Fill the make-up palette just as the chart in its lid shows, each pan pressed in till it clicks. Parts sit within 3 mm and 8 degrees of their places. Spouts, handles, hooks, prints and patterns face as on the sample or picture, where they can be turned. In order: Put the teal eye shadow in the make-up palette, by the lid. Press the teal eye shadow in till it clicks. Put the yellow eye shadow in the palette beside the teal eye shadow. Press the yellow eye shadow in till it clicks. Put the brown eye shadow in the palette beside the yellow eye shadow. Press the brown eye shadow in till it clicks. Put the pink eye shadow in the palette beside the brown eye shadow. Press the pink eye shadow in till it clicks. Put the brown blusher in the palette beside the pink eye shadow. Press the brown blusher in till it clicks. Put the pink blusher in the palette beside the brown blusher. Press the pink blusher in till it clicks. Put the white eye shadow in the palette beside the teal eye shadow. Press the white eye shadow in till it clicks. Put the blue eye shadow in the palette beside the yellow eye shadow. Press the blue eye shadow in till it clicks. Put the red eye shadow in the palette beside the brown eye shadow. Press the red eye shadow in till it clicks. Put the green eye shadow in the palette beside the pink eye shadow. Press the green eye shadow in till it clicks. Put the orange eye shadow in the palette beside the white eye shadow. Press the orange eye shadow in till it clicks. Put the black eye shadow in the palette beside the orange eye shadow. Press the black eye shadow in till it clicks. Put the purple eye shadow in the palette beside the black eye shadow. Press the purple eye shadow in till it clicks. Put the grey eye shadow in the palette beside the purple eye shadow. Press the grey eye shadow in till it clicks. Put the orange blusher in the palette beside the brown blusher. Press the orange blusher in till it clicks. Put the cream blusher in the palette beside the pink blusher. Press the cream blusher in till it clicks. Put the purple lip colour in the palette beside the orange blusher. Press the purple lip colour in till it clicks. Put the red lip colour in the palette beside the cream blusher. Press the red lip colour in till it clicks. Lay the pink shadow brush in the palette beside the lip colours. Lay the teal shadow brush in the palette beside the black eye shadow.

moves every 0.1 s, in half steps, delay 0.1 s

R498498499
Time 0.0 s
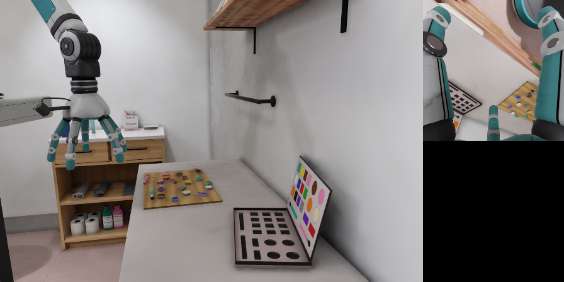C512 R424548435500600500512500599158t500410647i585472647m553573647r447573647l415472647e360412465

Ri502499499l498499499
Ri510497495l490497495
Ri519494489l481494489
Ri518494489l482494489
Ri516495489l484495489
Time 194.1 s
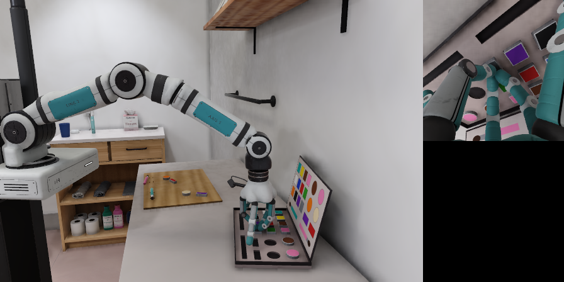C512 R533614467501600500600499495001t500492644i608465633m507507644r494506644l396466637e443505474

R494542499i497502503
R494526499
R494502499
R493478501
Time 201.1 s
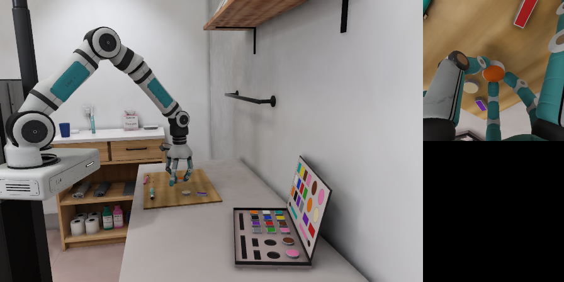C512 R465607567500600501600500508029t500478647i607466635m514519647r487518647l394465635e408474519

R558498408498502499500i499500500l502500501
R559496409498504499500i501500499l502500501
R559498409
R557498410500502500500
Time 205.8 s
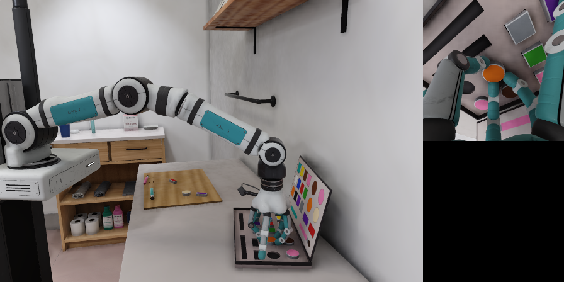C512 R539616451500600500600500494030t500477647i605466636m514519647r486519647l397466636e445514467

Rt500499500r499501500
Rt500498500m501501500r499501500
Rt500495500m503504500r497504500
Rt500496500m504505500
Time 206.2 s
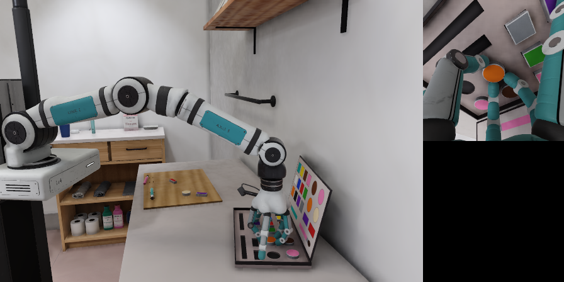C512 R539616451500600500600500494032t500476647i604467637m514520647r486520647l397466636e445514467

Rm504505500r498503500
R498496499t500503500i509497492m499498500r501498500l490497493
R498484499t500507500m495493500r504494500
R498474499t500510500m493490500r506491500
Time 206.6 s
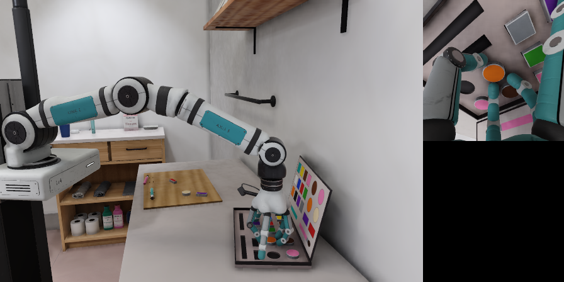C512 R539615451500600500600500494038t500474647i606466635m517523647r484522647l391464633e445514467

R498478499t500511500m493490500r507490500
R498488499t500506500m497495500r504495500
R500494500t500504499m497495499r503496499
Rt500504498i501499498m497497498r502497498l500500499
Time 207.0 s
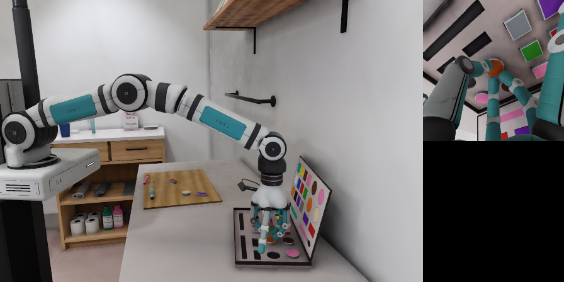C512 R539612452500600500600500494017t500484647i610464632m510514647r490513647l389464631e445513467

R498498499t500501500i502499497m498498500r501498500l498500498
R499500497t500502499i502499498m499499499r501498499l499500499
R499502497i501500499m499499499r501499499l499500499
R498506499t500499500i504499496m500500501r501500500l496499496
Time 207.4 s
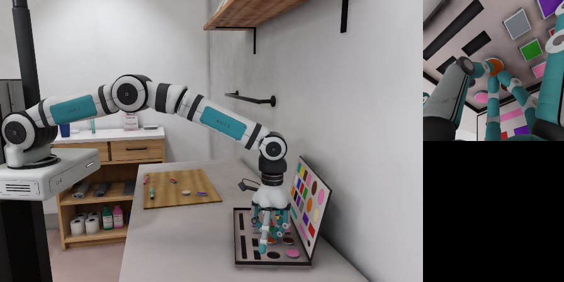C512 R539612451500600500600500494011t500487646i609464633m508511646r492511646l391464632e445513467

R498508499t500499501m500500501r500501501l496499496
R498512499i503499498l496499496
R498522499
R496534500i504499496m500501500
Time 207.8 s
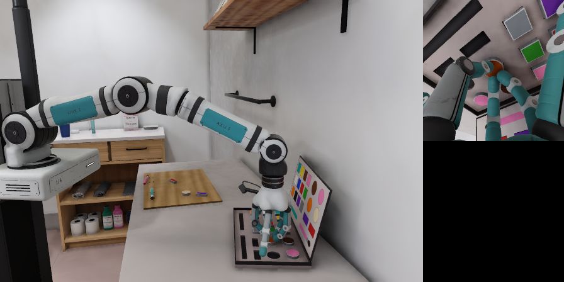C512 R540614451500600500600500494011t500486646i609465633m508511646r492511646l391465632e445514467

R496546500
R496554500
R496556500
Rt500499501
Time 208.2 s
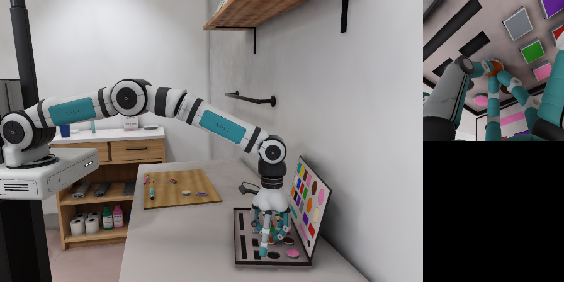C512 R540614451501600500600499494011t500486646i613464629m508511646r492511646l391465633e446516467

Rt500501500i497501503m499499500r501499500l498499498
Ri495501504l499500499
R494554499i495502505r501499500l500499500
R494542499i494502505l501500500
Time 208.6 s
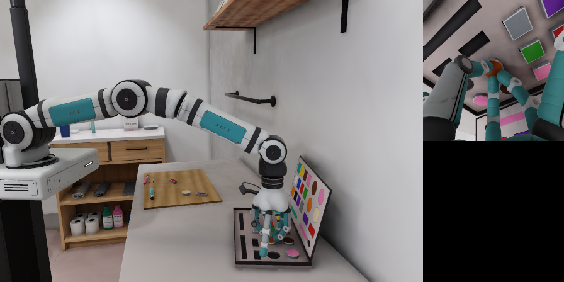C512 R540614451501600500600499494011t500486645i610464632m508510646r492511646l392465634e446517467

R494528499
R496504500i498501502
R495480502t500501500i499500501l501501501
R488462509t500497500i501499499m502503500r498503500l499500500
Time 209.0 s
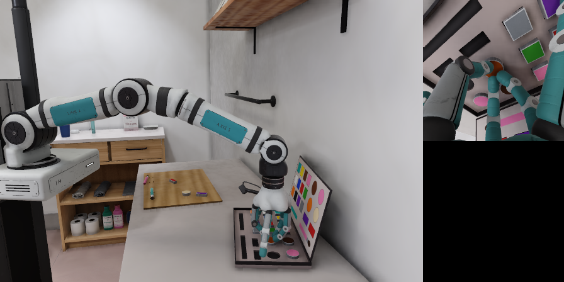C512 R540614452499600500600501494010t500487646i606466635m508510646r493510646l393465634e446516467

R479454521t500489501i504498496m506509501r494509501l497499498
R463470541t500485501i506498494m509513501r491513501l495498495
R453490561i507498494r492511501
R443498574t500493500l496499496
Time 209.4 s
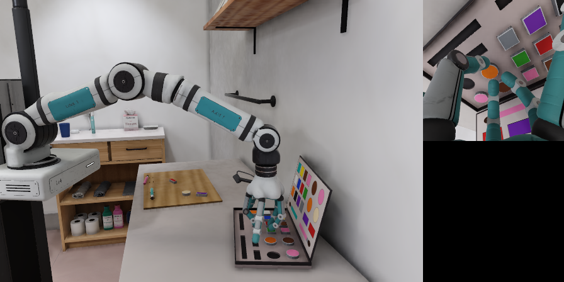C512 R535607458500600500600500494031t500475646i609464632m514519646r487519646l391464633e442505469

R438498582l496499496
R435498585l496499496
R435498585
R435498585
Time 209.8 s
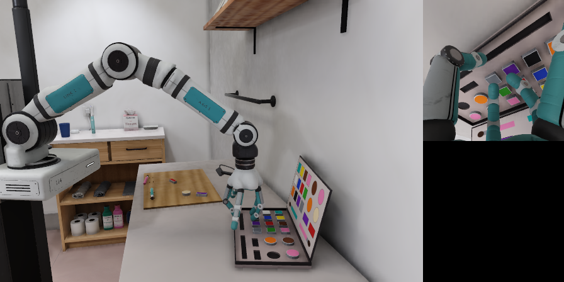C512 R522607477500600499600500494041t500471646i613463629m517523647r483523647l391465633e436491478

R435498585
R435498585
R435498585
R434498587
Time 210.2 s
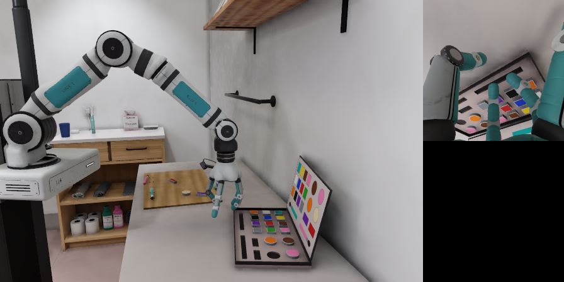C512 R508607496500600499600500494042t500471646i613463629m517523647r483523647l391465633e429482487

R435498585
R435498585
R435500585
R435500585
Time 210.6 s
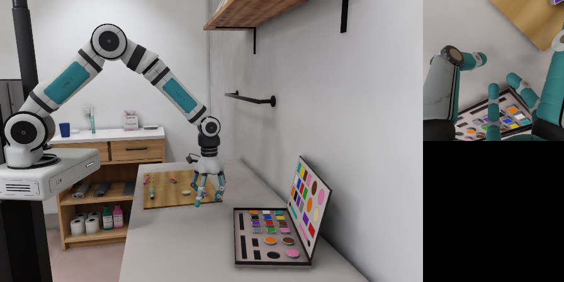C512 R495607515500600499600500494042t500471646i613463629m517523647r483523647l391465633e422476495

R436498586
R436498583
R438498580
R445498570
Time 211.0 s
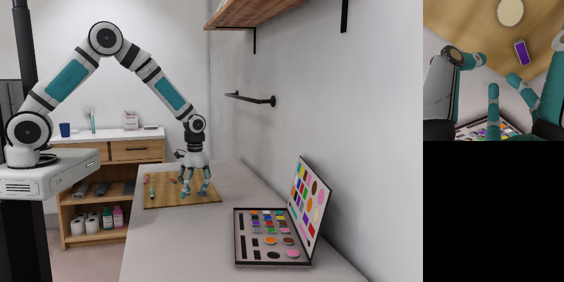C512 R481607534500600499600500494042t500471646i613463629m517523647r483523647l391465633e416473504

R455500560
R467500543
R475500529
R484500516
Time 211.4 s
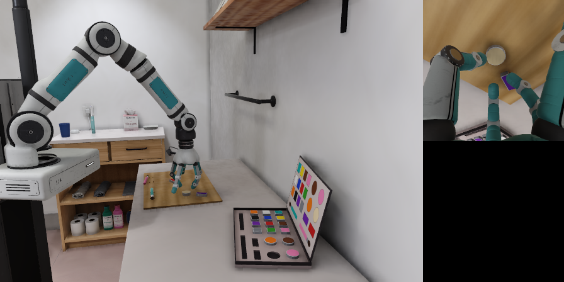C512 R473608546500600499600500494042t500471646i613463629m517523647r483523647l391465633e411472510

R492500507
hold
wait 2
R498498499
R498508499
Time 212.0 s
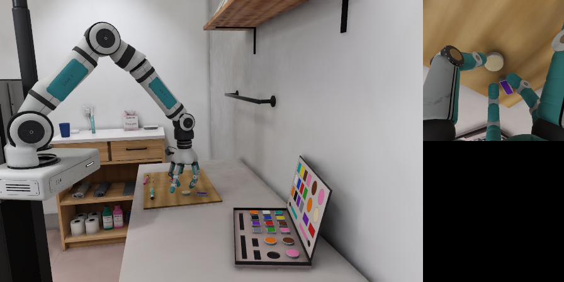C512 R471608548500600500600500494042t500471646i613463629m517523647r483523647l391465633e411472511

R498524499
R499530497
R499528497
R499518497t500503500m498497500r502497500
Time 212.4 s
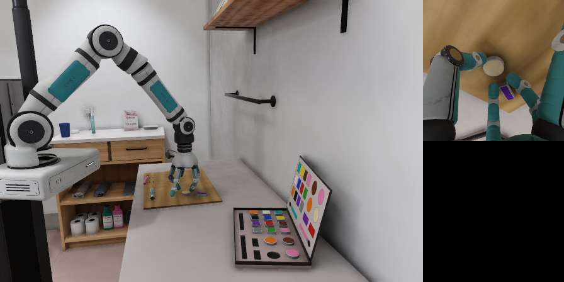C512 R472612548500600500600500494042t500471646i613463629m517523647r483523647l391465633e413474512

R498510499t500504500m497496500r503496500
R498504499t500504500m497495500r503496500
Rt500504501m497495500r503495500
Rt500504501m497496500r503496500
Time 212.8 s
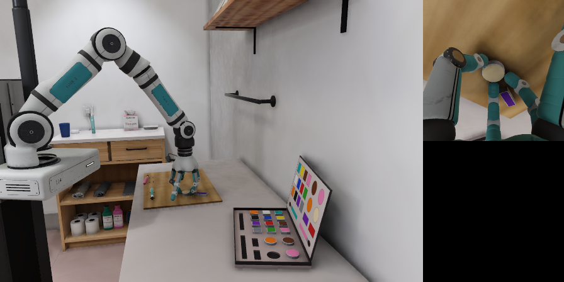C512 R472616548500600500600500494034t500474646i613463629m515520647r485520647l391465633e414476513

Rt500505500
Rt500502498i498501501m498498498r502498498l497499497
R498492499i497501503l499500499
R498484499i496501503
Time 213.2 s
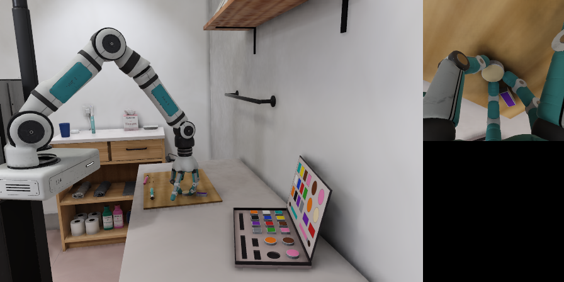C512 R472616548500600500600500494029t500477648i613463629m513518648r487518647l391465633e414476513

R501472494i494502505r501499499l500499500
R505462487
R515464469i495502504l499500499
R527476451
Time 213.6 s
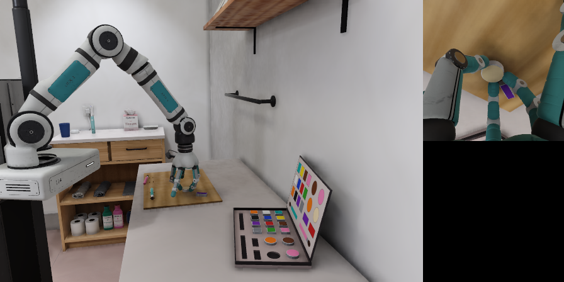C512 R472611547500600500600500494029t500476646i607465634m513517646r487518646l393465634e412473511

R540488431
R551494416l502500501
R554498406l503501502
R555498405
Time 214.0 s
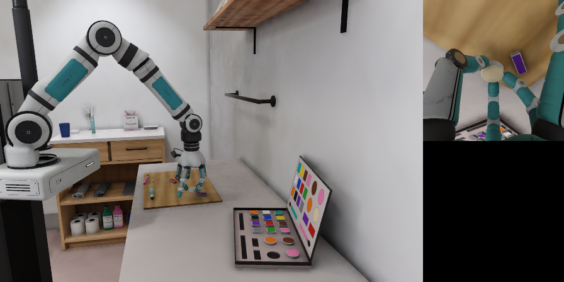C512 R481607533500600500600500494029t500476646i604466636m513517646r487518646l393465634e415472504

R555498405
R555498405
R557498406
R557498406
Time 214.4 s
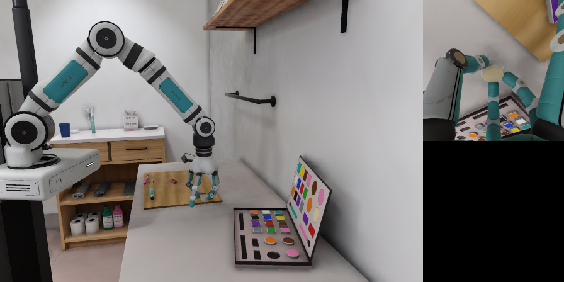C512 R491607515500600500600500494029t500476646i604466636m513517646r487518646l395466636e421475495

R557498406
R555498405
R555498405
R555498405
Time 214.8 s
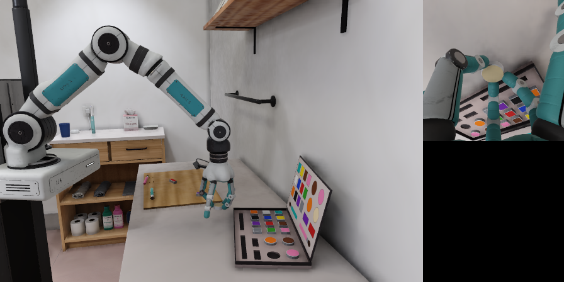C512 R505607492500600500600500494029t500476646i604466636m513517646r487518646l395466636e427480486

R555498405
R557498406
R557498406
R555498405
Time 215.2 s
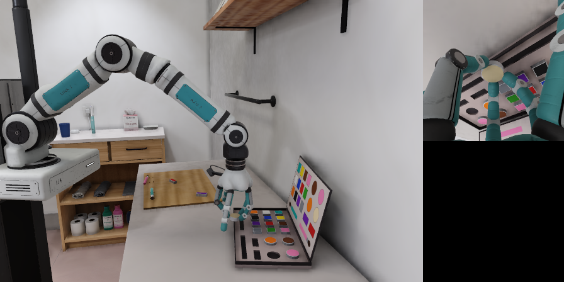C512 R517607471499600500600501494029t500476646i604466636m513517646r487518646l395466636e433488476

R554500406
R553502408m500498499r500498499l501500501
R549506415
R542510427
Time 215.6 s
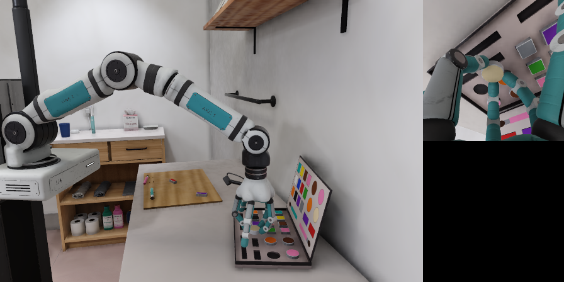C512 R529608451499600500600501494029t500476646i604466636m513517646r487518646l395466636e440500467

R534512443
R523514458
R515512474
R508508486
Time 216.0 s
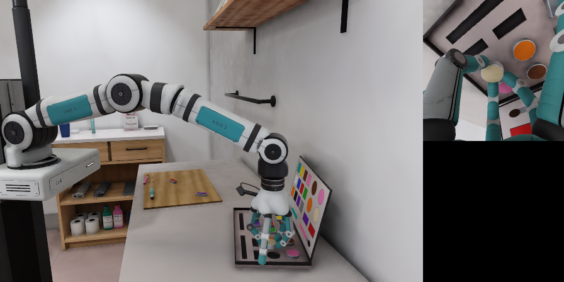C512 R537610438499600500600501494029t500476646i604466636m513517646r486518646l396466637e444514460

R501504494
hold
Rm499499500r501499500
R497498501501500498500
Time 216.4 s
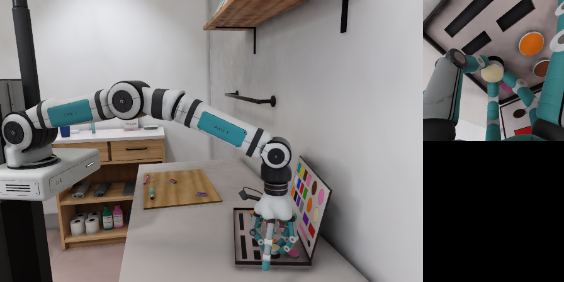C512 R538612435500600500600500494029t500476646i604466636m513517646r486518646l396466637e445517459

hold
hold
R500504500
R499510502
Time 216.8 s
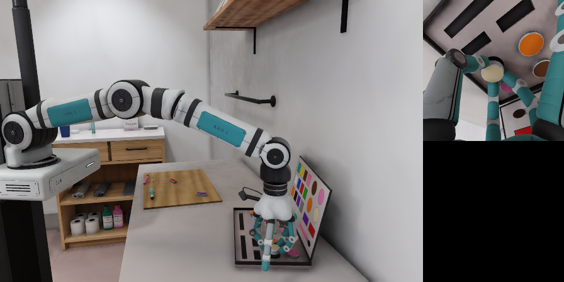C512 R538612436500600500600500494030t500476646i604466636m513517647r486518647l396466637e444516459

R499512502
R497508501
R498506499
R498502499
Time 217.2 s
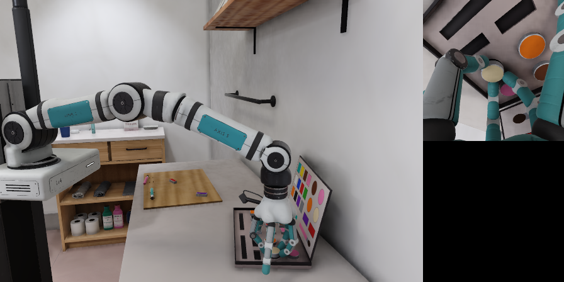C512 R539615436500600500600500494030t500476646i604466636m513517647r486518647l396466637e445518459

hold
R497498501
hold
hold
R498500499t500501500m499499500r501499500
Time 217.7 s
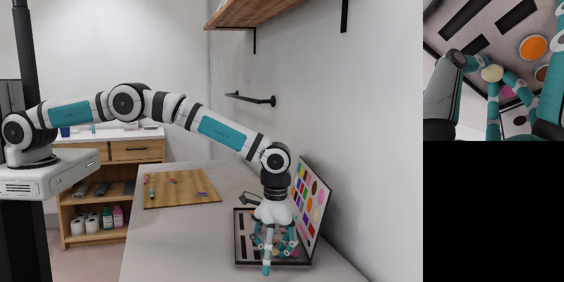C512 R539616436500600500600500494029t500476646i604466636m513517647r486518647l396466637e445519459

Rt500501500m501500500r501500500
Rt500499500r500501500
Rm501501500r499501500
Rt500498500m501502500r499502500
Rt500498500r498502500
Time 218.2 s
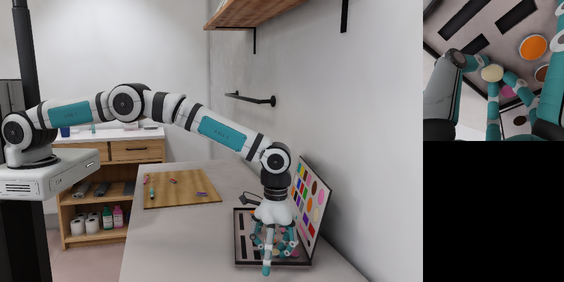C512 R539616436500600500600500494030t500475646i604466636m514517646r486518646l396466637e445519459

Rt500496500m502504500r497504500
Rt500496500m503504500
Rt500496500m503504500r497504500
Rt500500501i509497493m499500501r500500501l491497492
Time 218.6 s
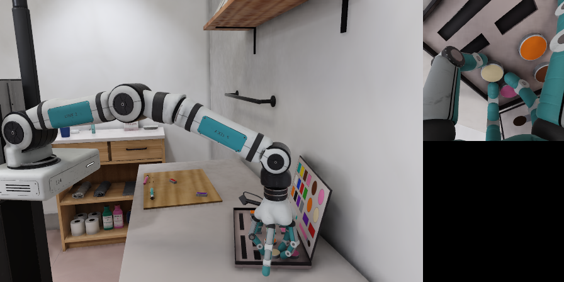C512 R539616436500600500600500494037t500472646i604466636m516521646r484521646l396466637e445519459

R496484498t500505501m496496501r503496501
R496472498t500509501m494492501r506493501
R498474499t500511500m493491500r508490500
R497488501t500506499m496495499r504495499
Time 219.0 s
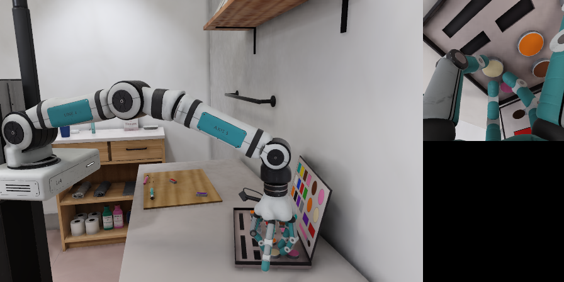C512 R539613436501600500600499494031t500476647i612464630m513518647r486519647l388464630e445517459

Rt500506500m497496499r504495499
R498496499t500502499m498497499r502498499l500500501
R498498499t500502499i499500501m498497499r502498499l503501503
R498500499t500502500i501500499m500499500r501499500l500500501
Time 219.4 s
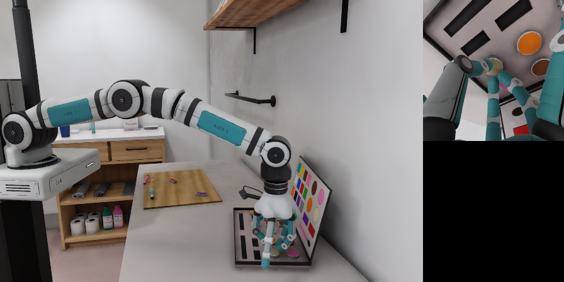C512 R539612436500600500600500494014t500484646i612464630m508512647r491512646l387463629e444516459

R498504499t500502499i500500499m499499499r501498499l501500501
R498506499i499500501l503501503
R498508499t500499500i502499498m500501500r499500500l500500499
R497512501t500501500i502499498m499499500r501499500l499500499
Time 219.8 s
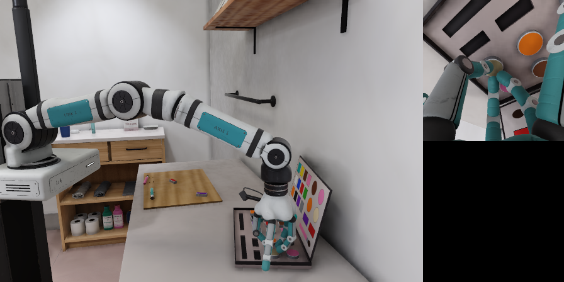C512 R539613436500600500600500494010t500486645i609465632m507510646r492511646l390464632e445517459

R497522501i500500499l500500499
R497534501i498501502l501500500
R497546501
R496554500i499500500l499500499
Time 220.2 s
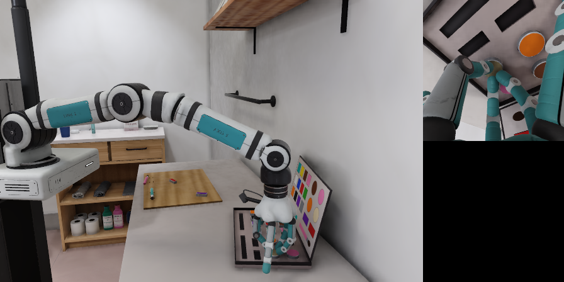C512 R539614436501600500600499494009t500486645i608465634m507509645r492510645l394465635e445519459

R496556500
hold
Ri497501502
hold
